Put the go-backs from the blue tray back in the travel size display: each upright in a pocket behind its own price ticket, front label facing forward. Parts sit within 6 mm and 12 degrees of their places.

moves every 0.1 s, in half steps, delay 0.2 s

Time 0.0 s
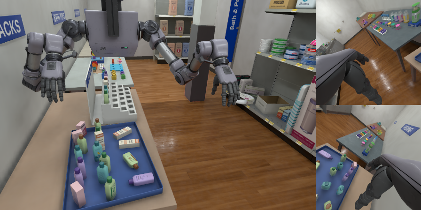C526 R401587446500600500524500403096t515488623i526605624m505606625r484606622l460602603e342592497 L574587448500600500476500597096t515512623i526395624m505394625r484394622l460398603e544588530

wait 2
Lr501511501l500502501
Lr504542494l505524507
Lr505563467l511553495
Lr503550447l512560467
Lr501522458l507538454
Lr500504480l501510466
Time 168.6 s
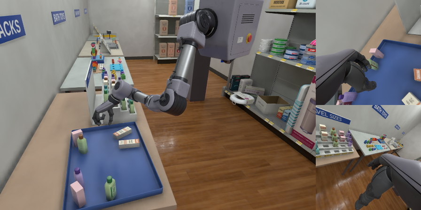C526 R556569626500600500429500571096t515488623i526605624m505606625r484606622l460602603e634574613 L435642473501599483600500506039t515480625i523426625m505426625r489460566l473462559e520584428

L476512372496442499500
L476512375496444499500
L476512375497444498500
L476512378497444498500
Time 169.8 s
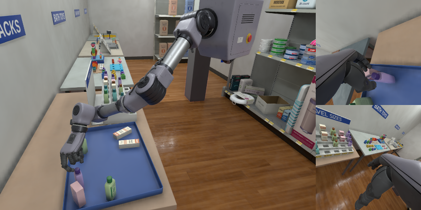C526 R556569626500600500429500571096t515488623i526605624m505606625r484606622l460602603e634575613 L423650407521597490546499589039t515480625i523426625m505426625r489460566l473462559e499570423

hold
L499514502500498500500t500496499i500502500m500502500
L499528502498498499500t500493499i500505500m500505500
L499530504498498499500
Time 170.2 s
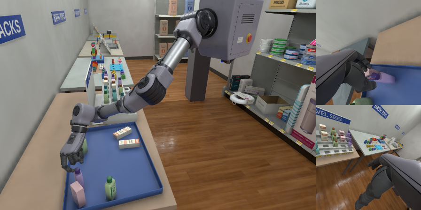C526 R556569626500600500429500571096t515488623i526605624m505606625r484606622l460602603e634575613 L422650407521597489546500589039t515480625i523426625m505426625r489460566l473462559e500570423

L500524503i500505500m500505500
L500512500t500497500i500505500m500505500
Li500505500m500505500
Lt499497500i500505500m500505500
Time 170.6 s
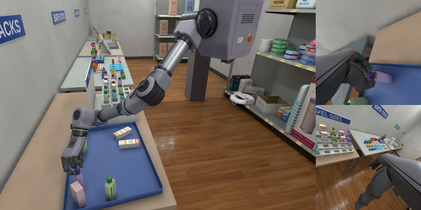C526 R556569626500600500429500571096t515488623i526605624m505606625r484606622l460602603e634575613 L422657407522597489545500589026t516474624i522432625m505432625r489460566l473462559e499575430

Lt499497500i500505500m500505500
Lt500497500i500505500m500505500
Lt500496500i499505500m500505500
Lt500498499i500501499m500501499
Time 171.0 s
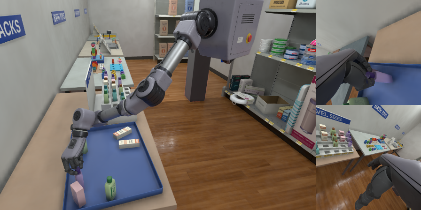C526 R556569626500600500429500571096t515488623i526605624m505606625r484606622l460602603e634575613 L422657407522597489545500589017t515471624i522438626m505438625r489460566l473462559e499575430

Lt501493498i500502498m500502498r500500498l500500499
Lt501489497i500504498m500504498r500500497l500500497
L500498500t501489497m500505498
L499478502i500505499r500500497
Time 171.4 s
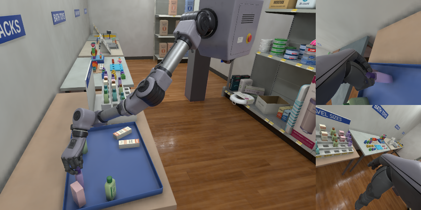C526 R556569626500600500429500571096t515488623i526605624m505606625r484606622l460602603e634575613 L422657407522597489545500589016t515471624i522439625m505439625r489460566l473462559e499575430

L502456507502504501500i500506499r500500497l500500498
L512452524503516502500m500506498l500500498
L527460548506528502500r500500497l500500498
L541478573509538502500l500499498
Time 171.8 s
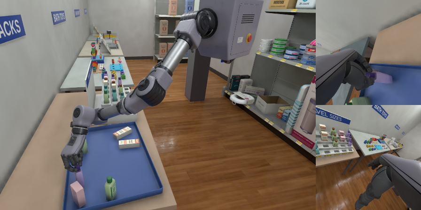C526 R556569626500600500429500571096t515488623i526605624m505606625r484606622l460602603e634575613 L423650408520597489547500588014t515469624i522440625m505439625r489460561l473462556e501569420

L549492589510548500500
L555500596513552500500r500499497l500499498
L554500598513554500500
L551498595514552498500
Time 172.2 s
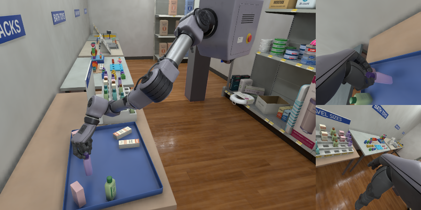C526 R556569626500600500429500571096t515488623i526605624m505606625r484606622l460602603e634575613 L430646422516598488568498573014t515469624i522440625m505440625r489460559l473461553e505561411

L550498597514552498500r500499499l500499499
L551498598512554497500
L553500599514554495500
L550500600512554494500
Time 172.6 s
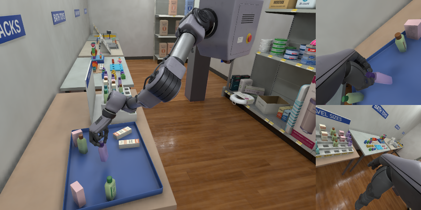C526 R556569626500600500429500571096t515488623i526605624m505606625r484606622l460602603e634575613 L441646443512599491591492540014t515469624i522440625m505440625r488458556l472461552e512559406

L550498597510554493500
L550498600510554493500
L549498599510552493500t501491498i500505498m500505498r500499500
L549498599510552490500t501490497
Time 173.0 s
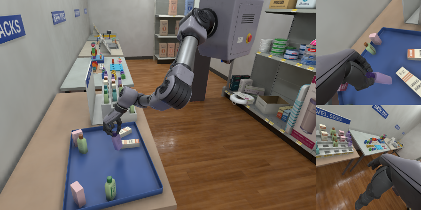C526 R556569626500600500429500571096t515488623i526605624m505606625r484606622l460602603e633575613 L453645464514599494599486500014t515469624i522440625m505440625r488458556l472460551e522567408

L550498600508552489500
L550498597506552489500
L550498597506552489500
L549498599504552488500
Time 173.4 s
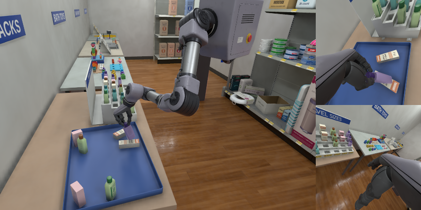C526 R556569626500600500429500571096t515488623i526605624m505606625r484606622l460602603e633575613 L464645486518598494590481460014t515469624i522440625m505440625r488457556l472460551e532581419

L551498603502554487500
L551500603502554487500
L550500600501552488500
L548498593498548489500
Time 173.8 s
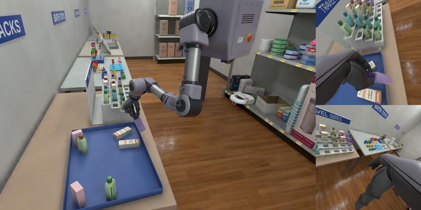C526 R556569626500600500429500571096t515488623i526605624m505606625r484606622l460602603e633575613 L476645508523597488565476428014t515469624i522440625m505440625r488457556l472460551e539594441

L546496589497546490500
L538498573497538490500
L528498556498530493500
L514498531500518497500
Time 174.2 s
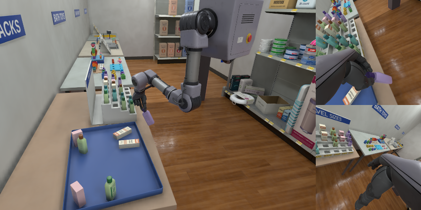C526 R556569626500600500429500571096t515488623i526605624m505606625r484606622l460602603e633575613 L487644529524595479532471410014t515469624i522440625m505440625r488457556l472460551e545601470

L504500511
hold
hold
B501499500
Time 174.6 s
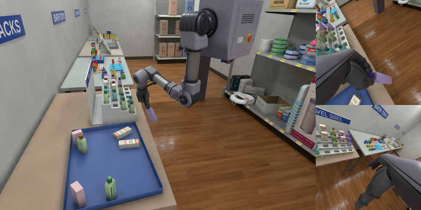C526 R556569626500600500429500571096t515488623i526605624m505606625r484606622l460602603e634575613 L491644536524594474517470406014t515469624i522440625m505440625r488457556l472460551e546600481

B506498497
B515495493
B526491488
B536487483
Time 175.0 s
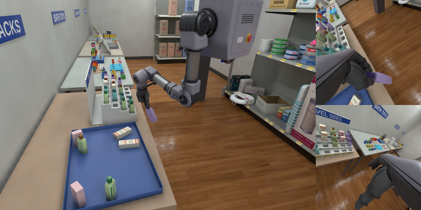C526 R556569628500600500430500571096t515488623i526605624m505606625r484606622l460602603e633575615 L490644538524594474517470406014t515469624i522440625m505440625r488457556l472460551e545601484

B544484479
B552481475
B557479473
B560478472
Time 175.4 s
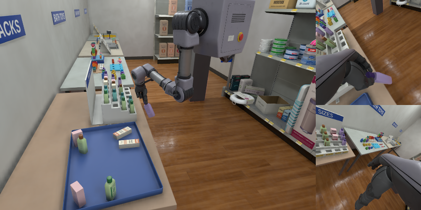C526 R556569646500600500434500575096t515488623i526605624m505606625r484606622l460602603e632575631 L485644560522594473512470405014t515469624i522440625m505440625r488457556l472460551e535601505

B559478471
B558479471
B556480473
B552481475
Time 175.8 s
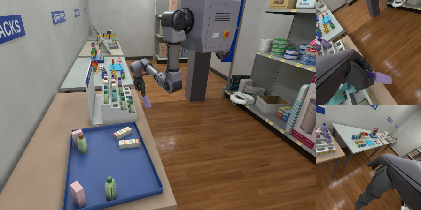C526 R557569674500600500441500581096t515488623i526605624m505606625r484606622l460602603e632574652 L478644596520594471503470405014t515469624i522440625m505440625r488457556l472460551e524601535

B546483478
B538486482
B529490486
Lt500490497m500506497 B518494491
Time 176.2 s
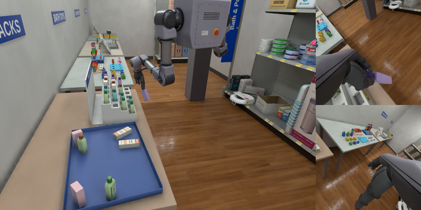C526 R560569698500600500447500585096t515488623i526605624m505606625r484606622l460602603e632574669 L476644625518594470496470405014t515469624i522440625m505440625r488457556l472460551e517601560

B507498497
hold
hold
hold
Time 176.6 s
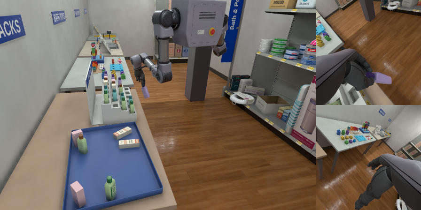C526 R561569705500600500449500586096t515488623i526605624m505606625r484606622l460602603e633575673 L475644634517594469494470405014t514470624i522440625m505440625r488457556l472460551e516601566

hold
L482494517505510504500
L465490534510520507500
L447484551516530512500
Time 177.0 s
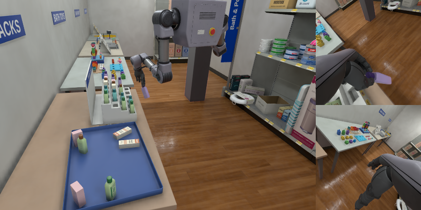C526 R561569704500600500449500586096t515488623i526605624m505606625r484606622l460602603e633575673 L475644633517594469494470405014t514470624i522440625m505440625r488457556l472460551e516601565

L439480562519536514500
L426476572524542515500
L419476579526546515500
L414476578528546513500
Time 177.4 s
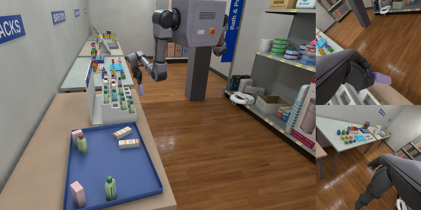C526 R561569704500600500449500586096t515488623i526605624m505606625r484606622l460602603e633575673 L462641646501598480472481406014t514470624i522440625m505440625r488457556l472460551e501599575

L413476580532546511500
L417484575531542508500
L431496563526534505500
L453518543519524502500
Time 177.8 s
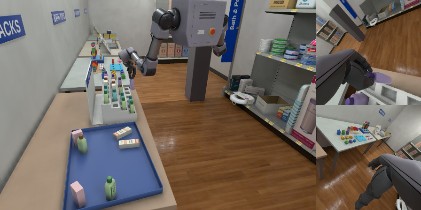C526 R561569704500600500449500586096t515488623i526605624m505606625r484606622l460602603e633575673 L445636662490599500445494416014t514470624i522440625m505440625r488457556l472460551e486594583

L473534522512514501500
L491526508
L498508503
hold
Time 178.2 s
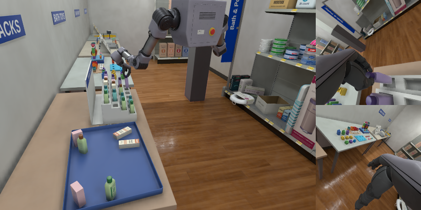C526 R561569704500600500449500586096t515488623i526605624m505606625r484606622l460602603e633575673 L434639673489598517430504429014t514470624i522440625m505440625r488457556l472460551e474586591

hold
L501500498
hold
L501502498499498504500
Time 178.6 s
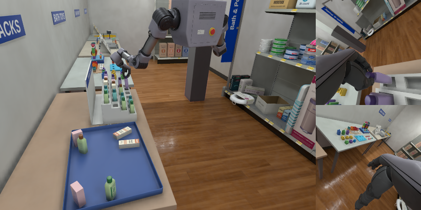C526 R561569704500600500449500586096t515488623i526605624m505606625r484606622l460602603e633575673 L434640673489598517430505429014t514470624i522440625m505440625r488457556l472460551e474586592

L504504498496496509500
L506510499496494509500
L502518501
L500530500t502489498m500505498
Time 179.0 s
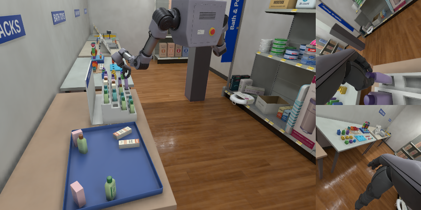C526 R561569704500600500449500586096t515488623i526605624m505606625r484606622l460602603e633575673 L434641673485598515431500427014t514470624i522440625m505440625r488457556l472460551e476587591

L500538500
L500530500
L500514500
hold
